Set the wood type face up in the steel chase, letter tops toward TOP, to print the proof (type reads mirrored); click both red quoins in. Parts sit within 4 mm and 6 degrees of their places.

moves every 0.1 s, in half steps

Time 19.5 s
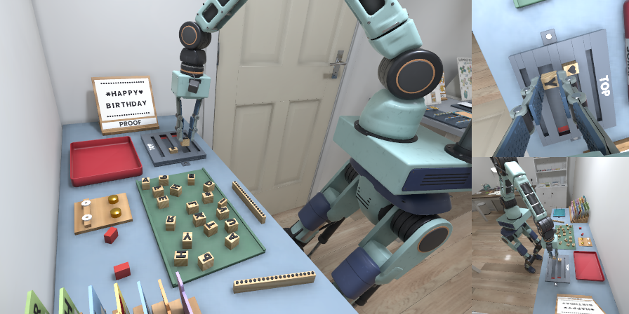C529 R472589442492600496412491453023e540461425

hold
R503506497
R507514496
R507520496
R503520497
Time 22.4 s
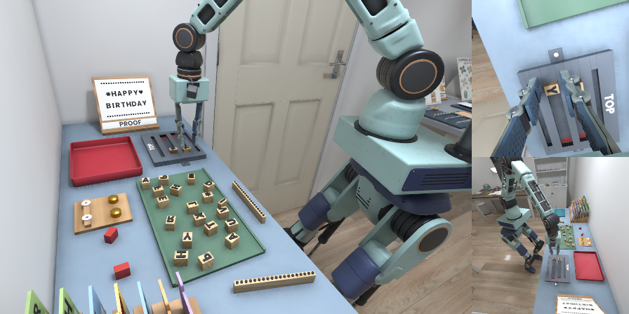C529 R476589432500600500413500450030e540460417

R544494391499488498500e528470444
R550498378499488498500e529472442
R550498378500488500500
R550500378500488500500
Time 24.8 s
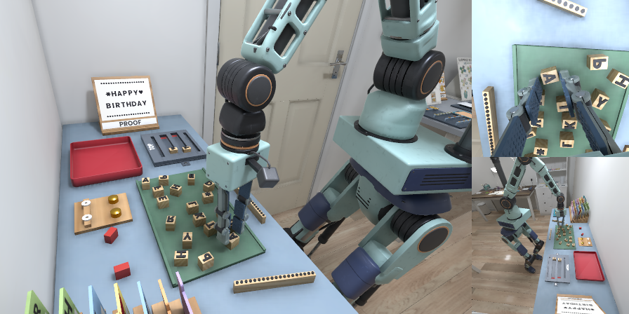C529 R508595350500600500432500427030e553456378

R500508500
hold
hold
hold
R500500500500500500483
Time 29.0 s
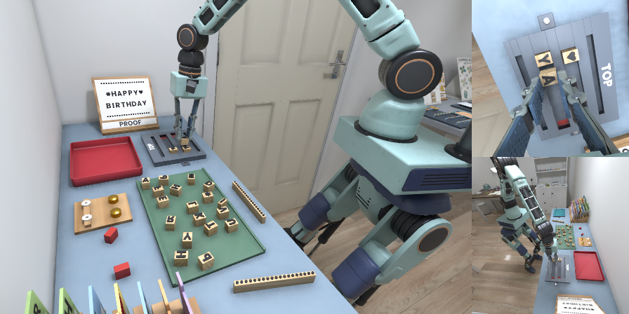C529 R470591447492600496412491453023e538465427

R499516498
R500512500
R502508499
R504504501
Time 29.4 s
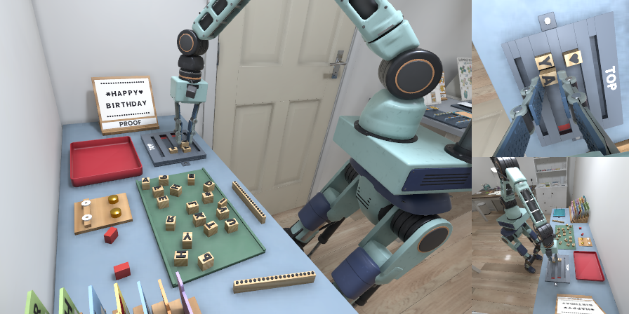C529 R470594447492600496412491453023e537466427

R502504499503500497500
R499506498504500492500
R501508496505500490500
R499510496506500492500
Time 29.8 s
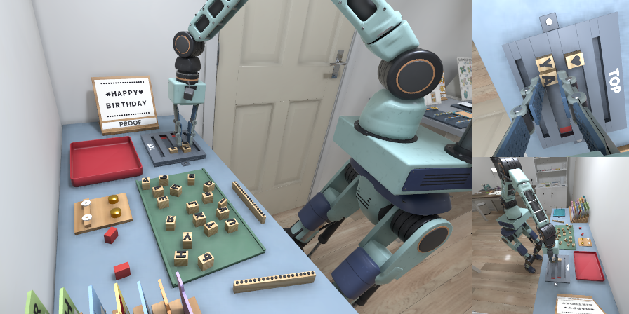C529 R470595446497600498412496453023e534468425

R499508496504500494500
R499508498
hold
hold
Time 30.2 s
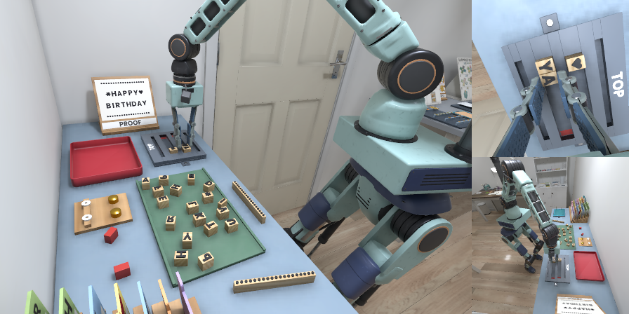C529 R470596446500600500412500453023e533469424

R500500500500500500510
R500500500500500500507
hold
hold
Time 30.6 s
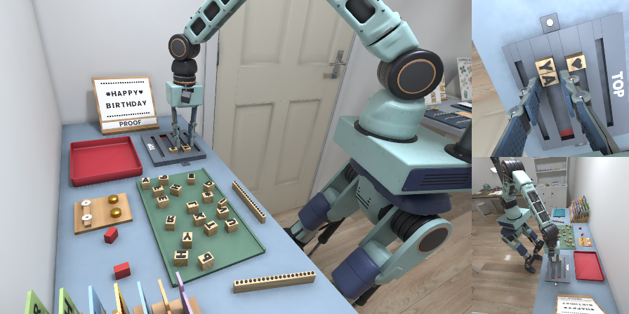C529 R470597446500600500412500453030e533469424

hold
R500494500
R501486497
R504470492500498500500
R506460481500494500500
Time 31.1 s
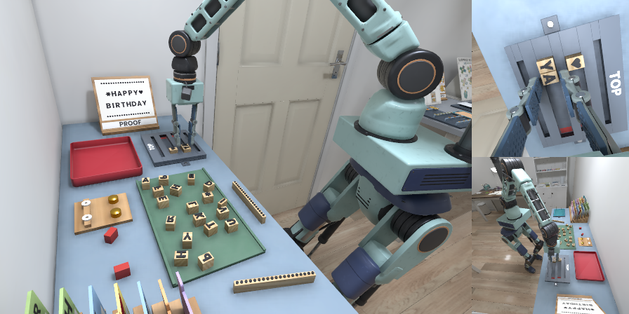C529 R470593445499600500412500453030e534467423

R518466458499490498500
R529478436499486498500
R538490416502482499500e525466456
R545496401500478500500e528468451
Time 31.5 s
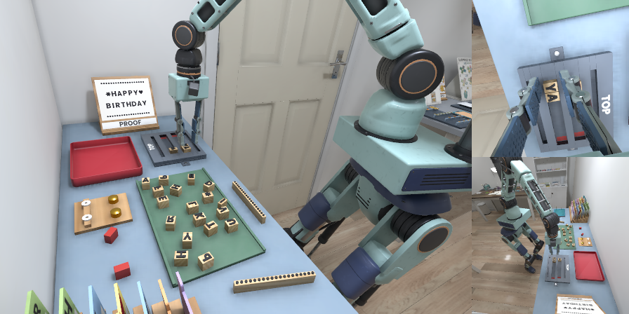C529 R476588432500600500417500444030e540460417

R546498398500476500500
R545500401499476498500
R547500400499476498500
R544502403499478498500
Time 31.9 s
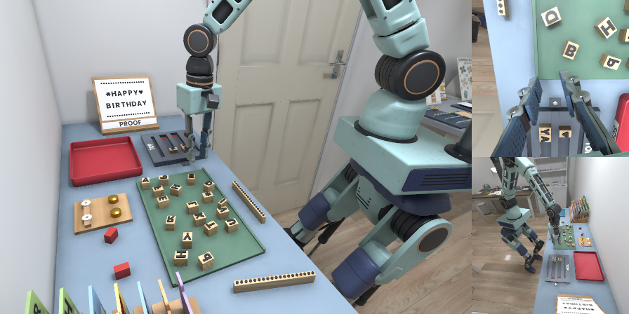C529 R484588412500600500427500431030e546454407

R539506415500482500500
R531514433500486500500
R518514460499490498500
R510512480
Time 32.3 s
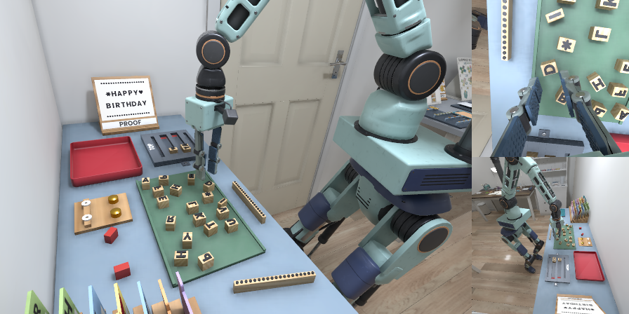C529 R492590395500600501437500422030e548453401

R504506492
hold
hold
hold
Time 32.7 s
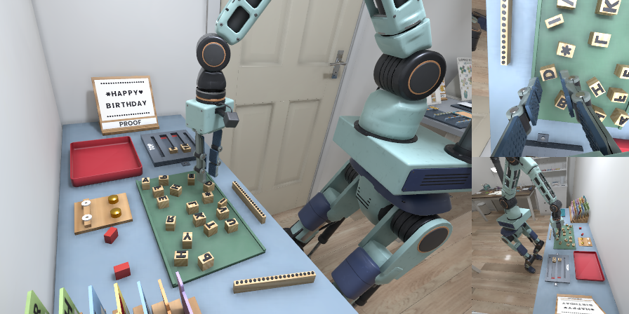C529 R493591394500600500437500422030e548453401

R503506501500498500500
R503512503
R503518501
R500520500
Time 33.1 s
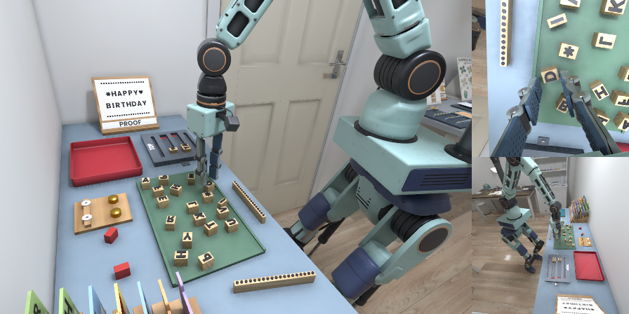C529 R493594394500600500438500421030e546454401

R500518500
R500514500498500501500
hold
hold
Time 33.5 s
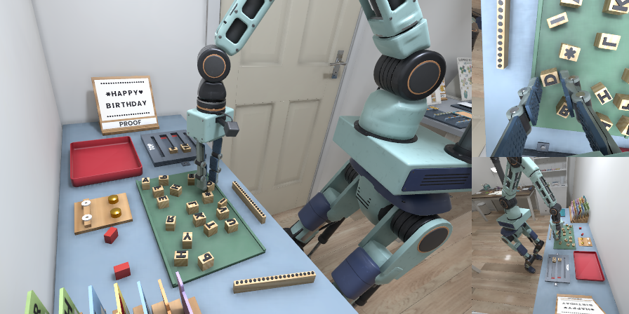C529 R493596394500600500438500421030e545456401

hold
R500500500
hold
R500500500500500500483
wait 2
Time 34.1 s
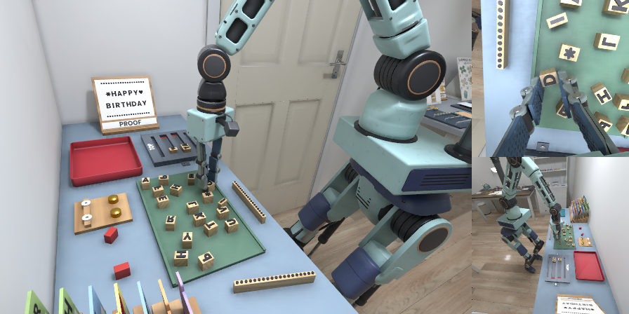C529 R493596394500600500438500421023e545456401

hold
hold
hold
R500498500
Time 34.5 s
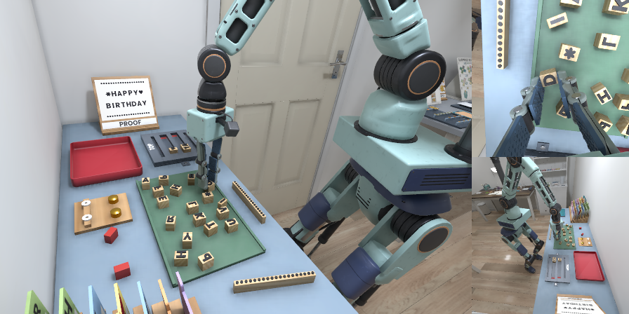C529 R493596394500600500438500421023e545456401

R500492500
R499476503
R497458505e526478496
R491452518500504500500e527478504
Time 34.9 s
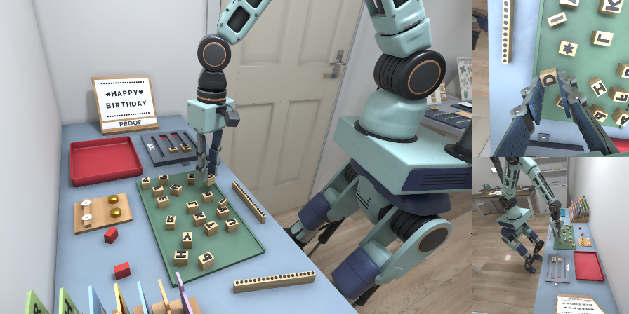C529 R493591395500600499438499422023e548453401

R480458540500510500500
R467474572498516501500
R454490597497520503500
R447498612495522504500
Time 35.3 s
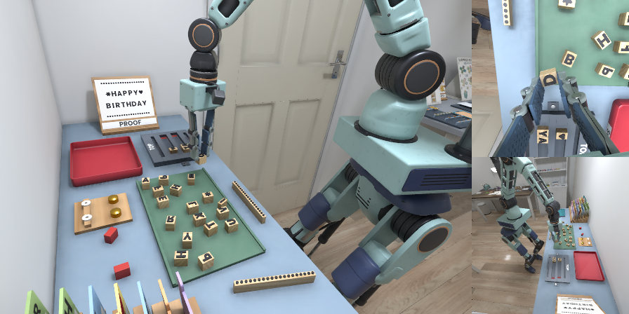C529 R485585412499600498428497430023e548452408

R445500619495524504500
R443502622497524505500
R443502620498524507500e471532547
R448506610500522506500
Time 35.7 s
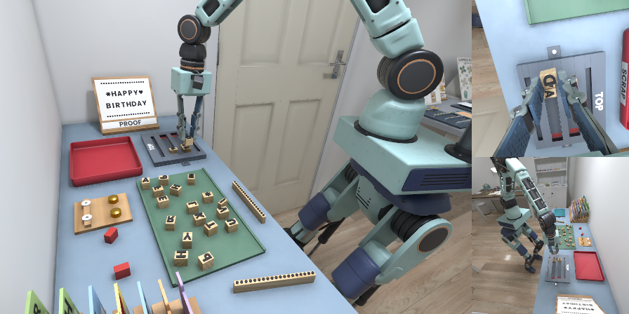C529 R473585439495600496417493445023e542459421

R456516595499520504500
R469520567499516504500
R482516540
R492508515501504502500
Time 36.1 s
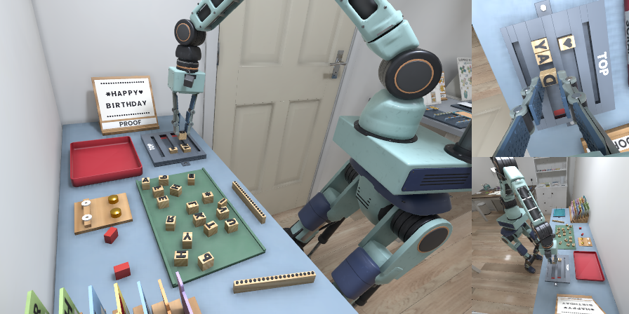C529 R467589452492600495412491453023e537466429

hold
R500502500
hold
hold
R503506497
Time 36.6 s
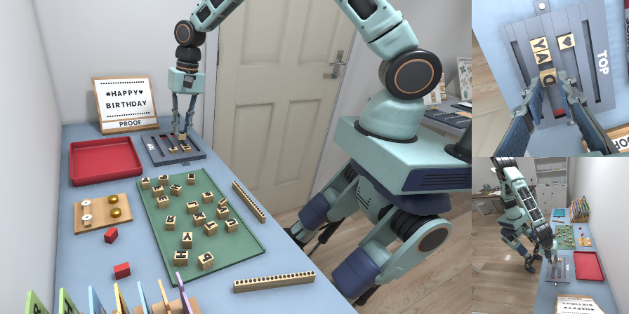C529 R467589452492600495412491453023e537466429

R504512494502500499500
R504516494
R503518495
R502518499
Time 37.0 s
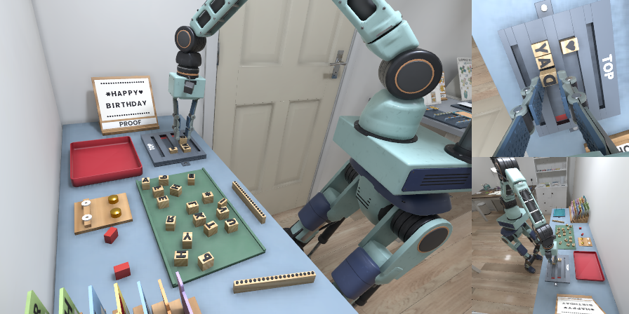C529 R468593451493600496412492453023e536467428

R500514500
R502508499
R504502499
R502502499501500497500
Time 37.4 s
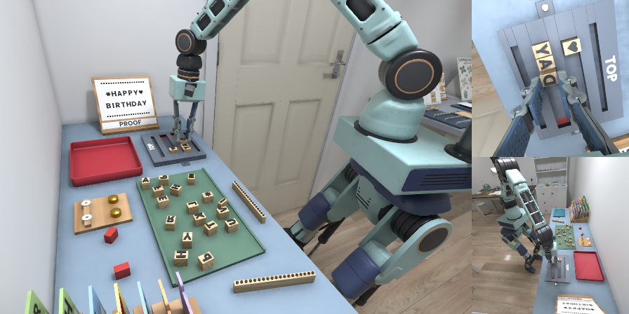C529 R468594451492600496412492453023e535468429

R499506498504500494500
R499510496505500490500
R499510496505500490500
R499508498
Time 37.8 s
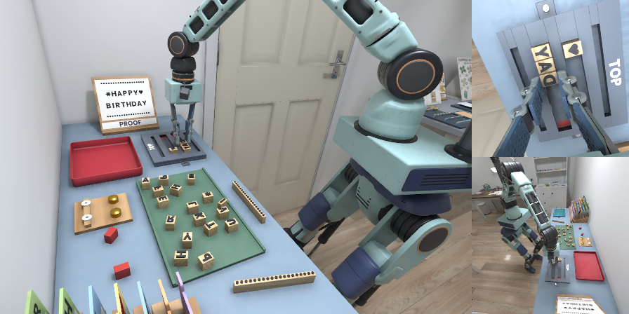C529 R468596450499600500412499453023e532471426

R501506497501500497500
hold
R500502500
hold
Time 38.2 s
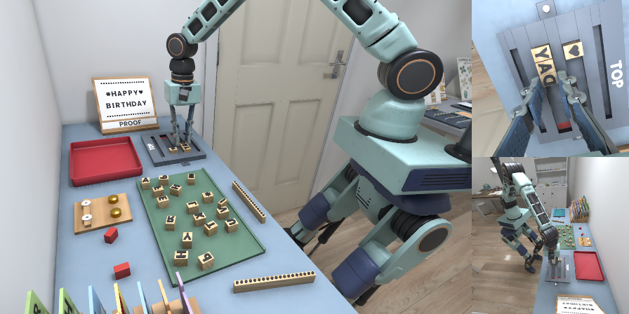C529 R468596450500600500412500453023e532471425

hold
R500500500502500499510
R500500500502500499507
hold
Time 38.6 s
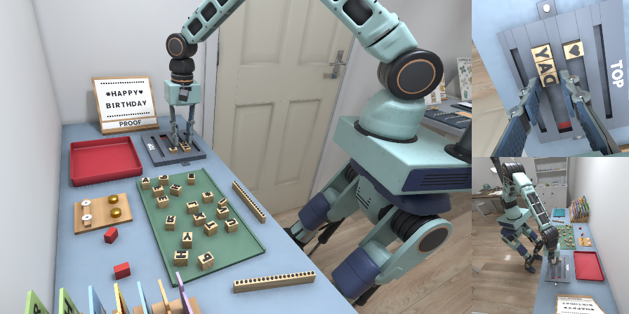C529 R468597450500600501412500453030e531472425

hold
hold
R500494500
R499486498
R501470491500502500500
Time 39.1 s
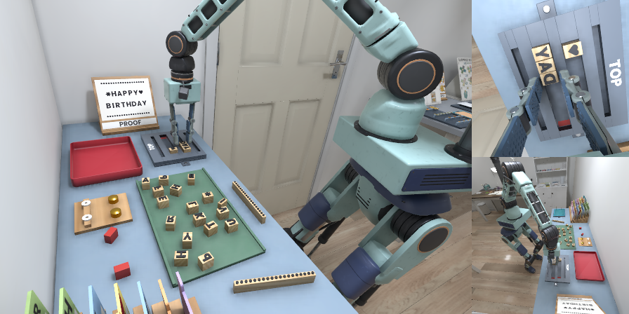C529 R468594449500600501412500453030e532471425

R503460478500508500500
R507466451500518500500
R510478421500528500500
R513490399499538498500e511480431
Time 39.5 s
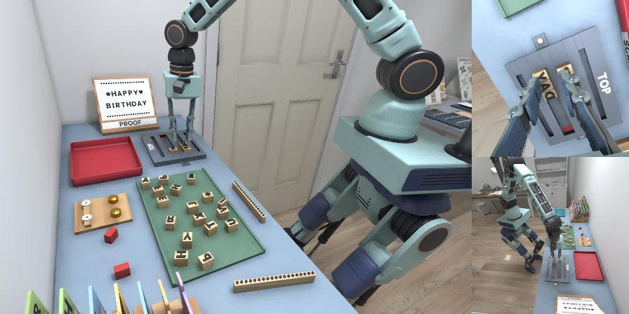C529 R469588436499600500405500469030e536465418

R515498387499542498500e508484423
R515500381499544498500
R515500379499546498500
R515500379499546498500
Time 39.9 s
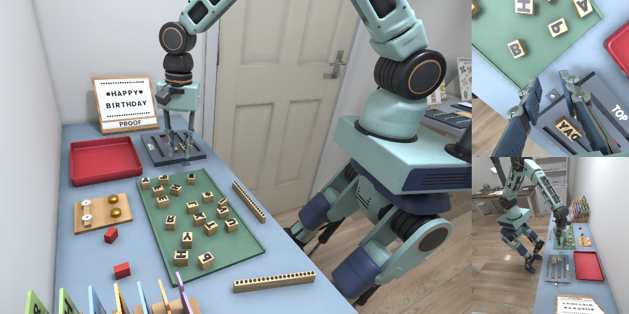C529 R472588410500600500400500502030e538462401

R515502386500544500500
R513508399500538500500
R512516422499530498500
R507516451499518498500
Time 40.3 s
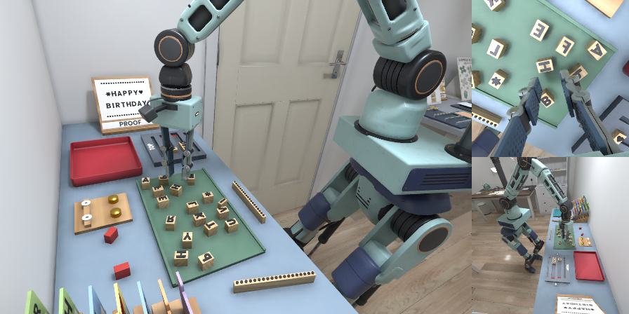C529 R475590390500600500404500528030e541462388

R503510476500508500500
R501506491498504501500
hold
hold
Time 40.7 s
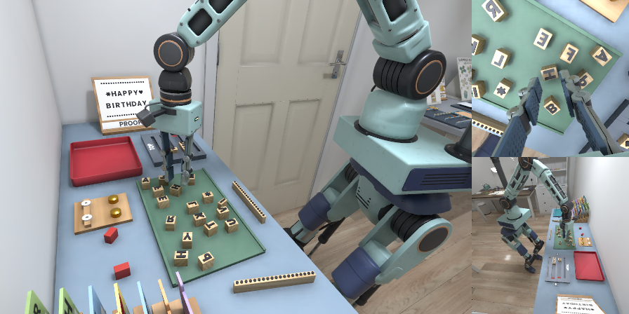C529 R475591388500600500405500531030e540463387

hold
R499504498e499506490
R499510498e496510489
R499516498e492510494
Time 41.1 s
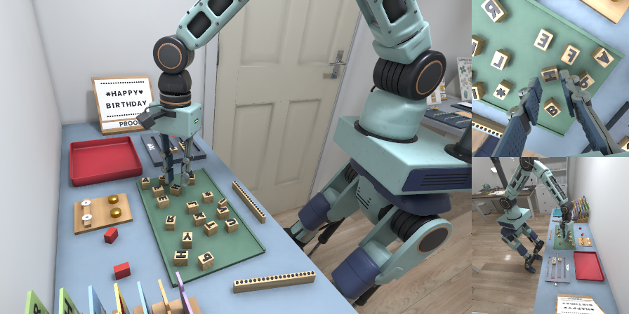C529 R475593388500600500405500531030e540464385

R498518501e491510499
R498518501e492510501
R500514500e494508500
R500506500e497502499
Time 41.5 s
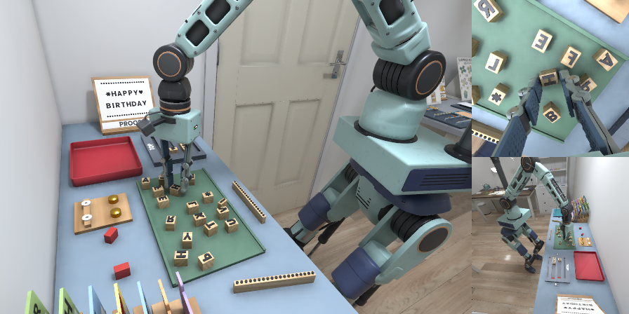C529 R474596388500600500405500531030e538466385

Re498500501
hold
hold
R500500500502500499483
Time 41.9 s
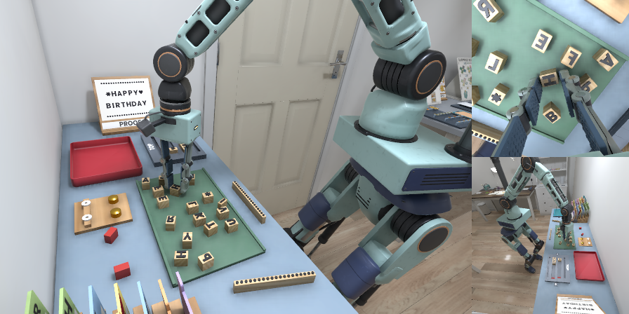C529 R475596388500600500405500531030e538466385

hold
R500500500500500500500
hold
hold
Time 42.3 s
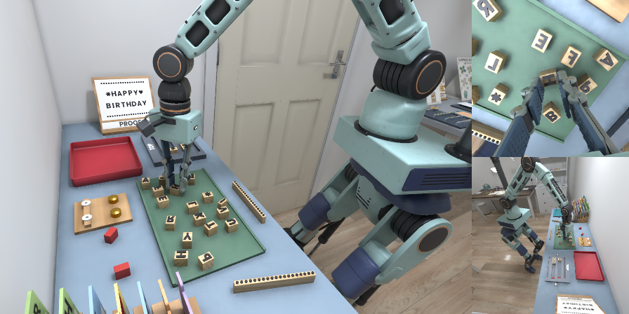C529 R475596388500600500405500531023e538466385

hold
R500498500
R500494500
R500486500
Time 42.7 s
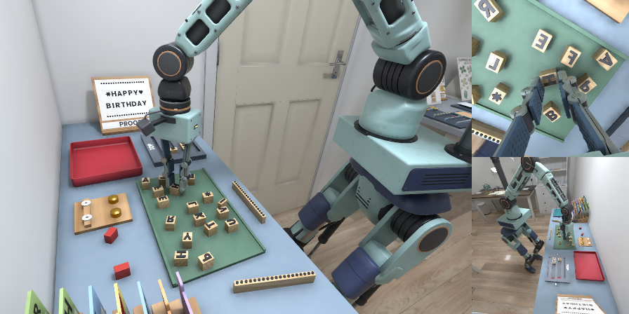C529 R474595388500600500405500531023e538466385

R501468502
R499454509500498500500
R495454529500490500500
R490466554501482502500
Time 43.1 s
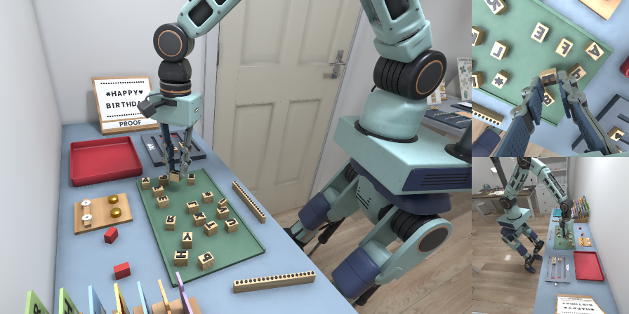C529 R474586392499600500403499526023e542461387

R487482582501472502500
R485494602501464504500
R482500611499462504500
R483500613499462504500
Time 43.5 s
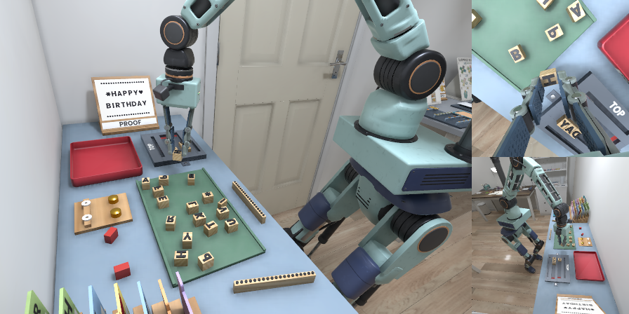C529 R471585412498600500400498503023e540460400

R481500616500462506500e489506569
R479498616500460506500e491510568
R481500614500460506500e490516573
R483504613499462504500e490520577
